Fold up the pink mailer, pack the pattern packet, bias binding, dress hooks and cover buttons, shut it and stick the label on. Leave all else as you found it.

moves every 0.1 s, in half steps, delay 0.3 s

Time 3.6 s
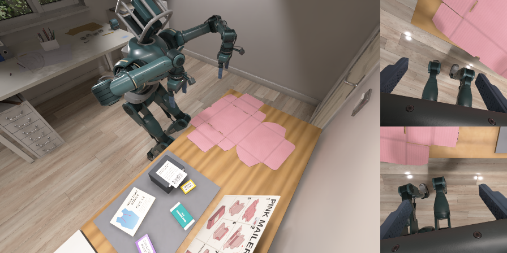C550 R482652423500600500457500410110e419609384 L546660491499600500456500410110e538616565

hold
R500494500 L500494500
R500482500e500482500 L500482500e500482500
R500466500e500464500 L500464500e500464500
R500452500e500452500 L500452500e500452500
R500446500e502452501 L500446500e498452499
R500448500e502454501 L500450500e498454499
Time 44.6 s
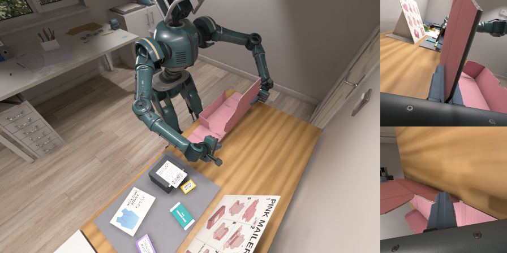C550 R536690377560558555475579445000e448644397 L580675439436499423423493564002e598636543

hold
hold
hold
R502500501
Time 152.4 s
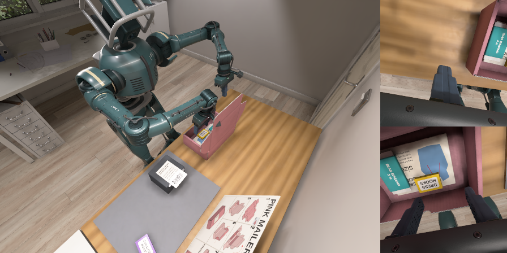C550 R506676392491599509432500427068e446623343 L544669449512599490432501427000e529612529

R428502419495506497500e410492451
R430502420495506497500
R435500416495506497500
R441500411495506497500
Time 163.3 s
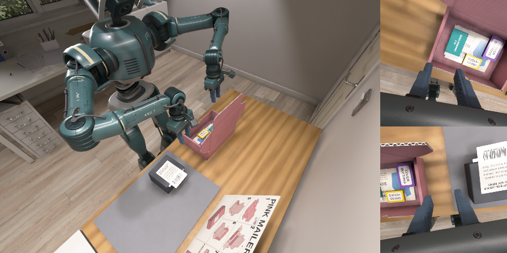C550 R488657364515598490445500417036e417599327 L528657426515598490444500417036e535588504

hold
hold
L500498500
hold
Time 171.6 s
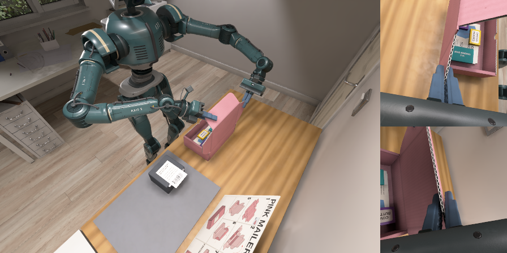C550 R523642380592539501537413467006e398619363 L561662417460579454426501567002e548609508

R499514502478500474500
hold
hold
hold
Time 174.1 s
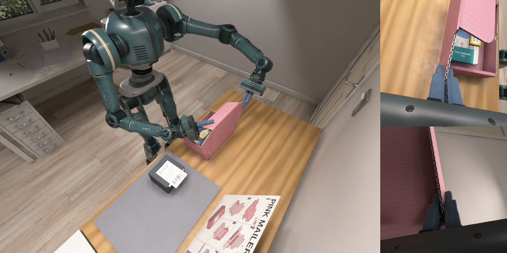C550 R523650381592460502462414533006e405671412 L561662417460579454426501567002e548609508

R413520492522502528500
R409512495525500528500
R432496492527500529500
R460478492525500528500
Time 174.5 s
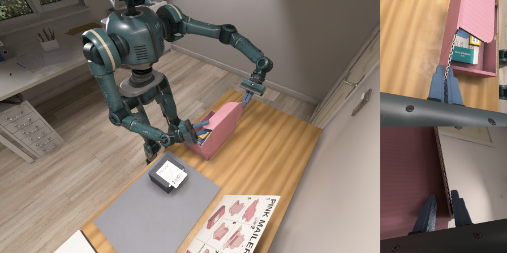C550 R514653380592461501463413533030e393672412 L561662417460579454426501567002e548609508

R475468491525500528500
R478468491525500528503
R476468490524500529500
R476470490524500529504
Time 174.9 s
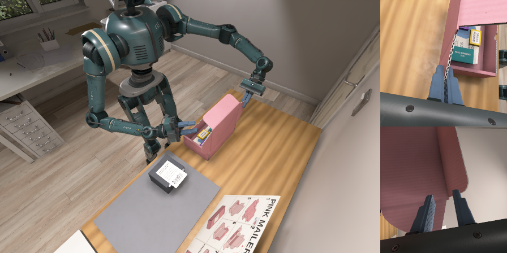C550 R502651378598481495482403516030e374662398 L561662417460579454426501567002e548609508

R474468488526500530500
R474470488525500528500
R475470487523500527500
R477472488522500528500
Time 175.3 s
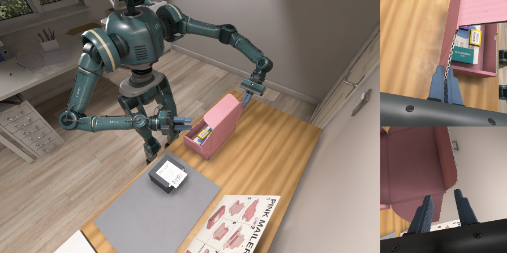C550 R497645377600503494503400497035e366637377 L561662417460579454426501567002e548609508

R485482483522502528500e503408473
R496494481523500527500e509438482
R505504477525500528500e521448482
R510506473525500528500e528452482
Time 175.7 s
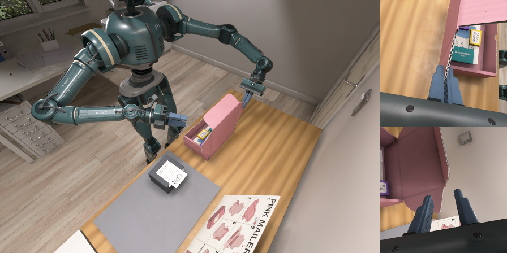C550 R492639374597524496522405480035e364614368 L561662417460579454426501567002e548609508

R514508471525500528500e532458483
R515510472525500528500
R515510472525500528500
R515510472527500529500
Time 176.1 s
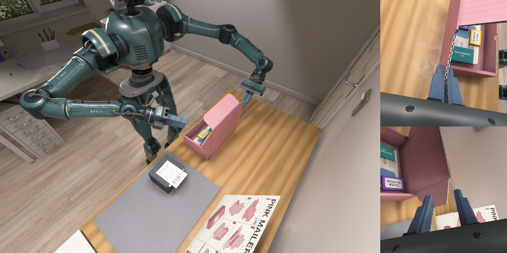C550 R493640369590543501540416464035e369604365 L561662417460579454426501567002e548609508

R514508474527500529500
R514510474526500530500
R514512471524500529500
R514512471525500528500
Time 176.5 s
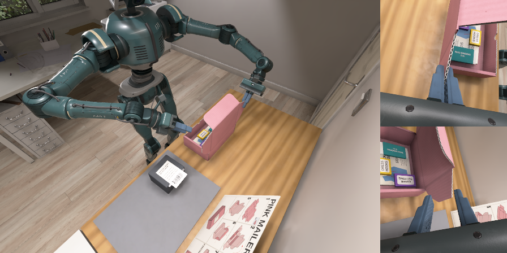C550 R496642363580559511556433450035e378602362 L561662417460579454426501567002e548609508

R514510471525500528500
R514510471524500529500e569490496
R518512476524502529500
R521516485524502529500
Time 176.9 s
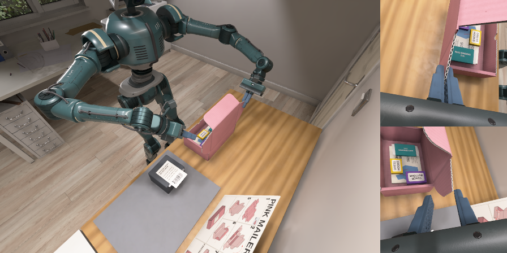C550 R499644357567571524567457440035e390602360 L561662417460579454426501567002e548609508

R525520494525500528500
R527520498525500528500
R530528509518500523500
R531544522509500513500
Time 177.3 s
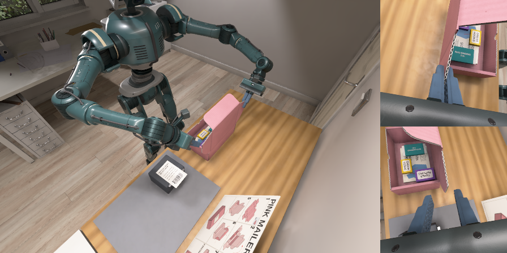C550 R502647353551578537574483435035e407601361 L561662417460579454426501567002e548609508

R530560531
R531562534e520524510
R525548528
R512524515
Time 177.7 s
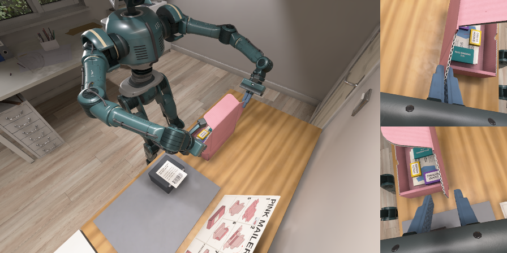C550 R509654356540579547575501434035e420605364 L561662417460579454426501567002e548609508

hold
hold
R501500498500502500465
hold
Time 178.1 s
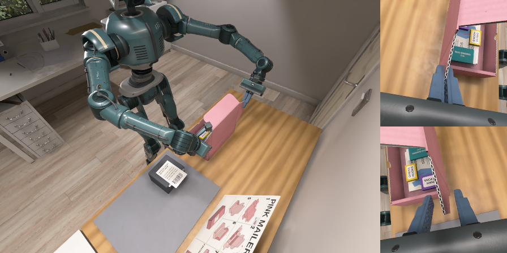C550 R513663361540579546575500434035e422608365 L561662417459579454426501567002e548609508

R500500500500500500500
hold
hold
hold
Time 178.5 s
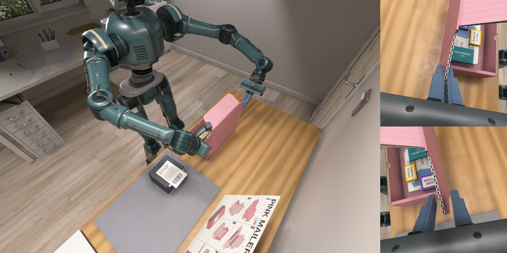C550 R513663360541579546574500433016e422608365 L561662417460579454426501567002e548609508

hold
hold
hold
hold
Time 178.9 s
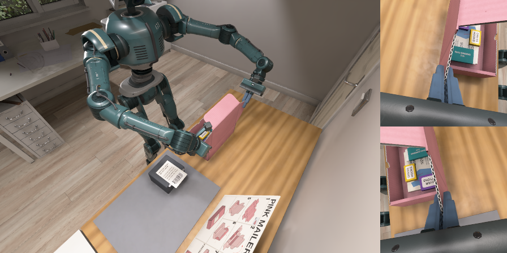C550 R513663360541579546575500434002e422608365 L561662417459579454426500567002e548609508

R496498502502514501506 L496500502500486500506
R491496506502530501500 L491500504502472501500
R489496510502538501500 L487500506502464501500
R493496512502538501500 L489500507502462501500
R495496511500538500500e457478489 L490502505500462500500
R495498511500538500500e460474492 L490502505500462500500
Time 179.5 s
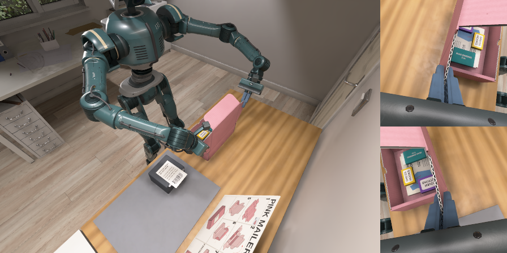C550 R511662361548579538562500422002e414607362 L560662418467579448416500553002e549609515

R494498513500538500500e471474494 L488502504500462500500e502478530
R494498513501538498500e477472495 L486502503500462500500
R496498514501538498500 L486502503500462500500
R497500512501538498500 L486502503500462500500
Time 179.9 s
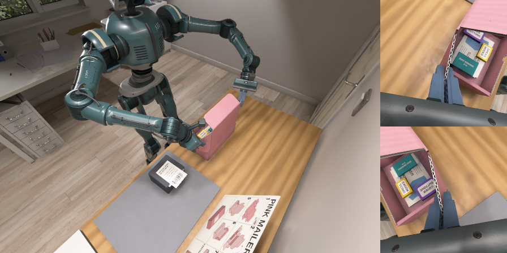C550 R510662364557579523539499408002e406602361 L558662419482579441404500528002e550606523

R499500513501538498500 L487502501500462500500
R499500513503538499500 L487502501500462500500
R498500515503538499500 L487502501500462500500
R498500515501538498500 L486504500500462500500
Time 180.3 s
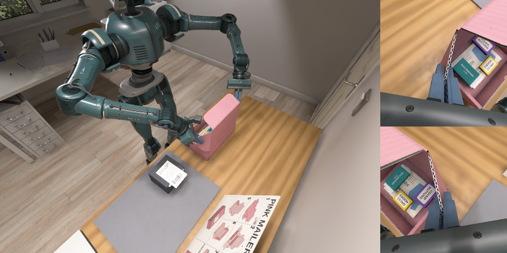C550 R509662366562578506512498401002e404596360 L555662420500578438400501501002e550601527

R499500513501540498500e515498502 L487504499500460500500
R501500513501540498500e519504503 L488504497498460499500e500506481
R501502513501540498500e522510502 L488504497498462499500e501506472
R501502513499538497500 L488504497498462499500
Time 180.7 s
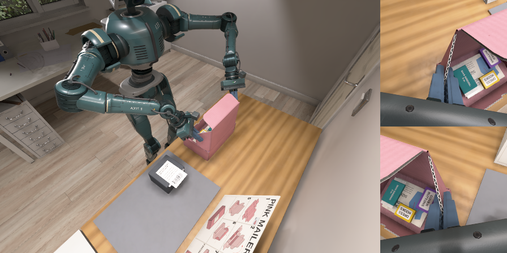C550 R509662369562578489485498401002e406593361 L552662419517578439404501474002e550601525

R501502513499538497500 L489504495498462499500
R503502514502538497500 L490504496497460498500
R504502512500538496500 L490504496497460498500
R504502512500538496500 L490504496497460498500
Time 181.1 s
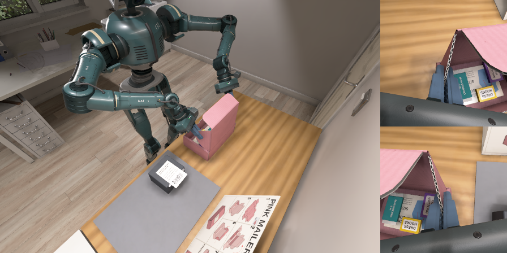C550 R510662372559576471458498409002e411596361 L549662419534576445414501448002e550603520

R503502511500538496500e545506512 L492504495494462498500
R503502511499536494500 L492504495494462498500
R498504511495530490500 L491508499491468492500e491514461
R493510512491524485500 L488512504487476487500
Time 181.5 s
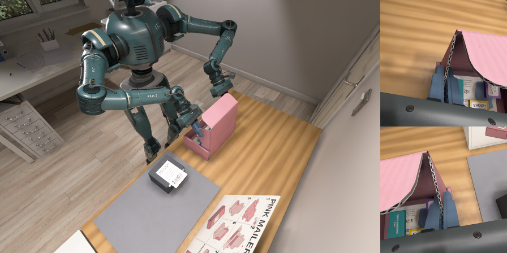C550 R511663375551573456435500424002e420599364 L546662417549574454432500427002e549607511

R484516514482514479500 L484516514482490479500
R482520514476506478506 L483520520479498473500
R480522513473500478500 L484524521479504470500
R479524511473496478500 L484526521479506470500
